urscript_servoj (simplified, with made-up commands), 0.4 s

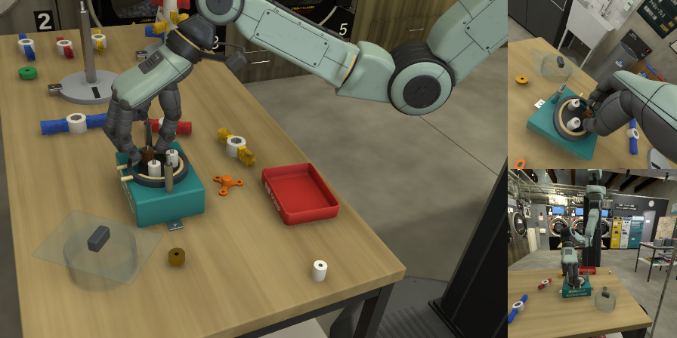R joints 27 27 85 20 -78 -30, 701 -218 92, 4 0 -100, 100 8 4, 29, tips 19 32 149, 30 80 150, 9 80 150, -13 48 79. Torso joints 650. Camera 837 472 567, -35 -72 -59, -92 39 8
servoj([0.4685, 0.4765, 1.4870, 0.3463, -1.3678, -0.5174])
rq_move(190)
set_thumb([0.019, 0.032, 0.149])
set_index([0.030, 0.080, 0.150])
set_middle([0.009, 0.080, 0.150])
set_ring([-0.013, 0.048, 0.079])
set_torso([0.650])

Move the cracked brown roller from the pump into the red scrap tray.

servoj([0.4692, 0.4684, 1.4852, 0.3495, -1.3527, -0.5246])
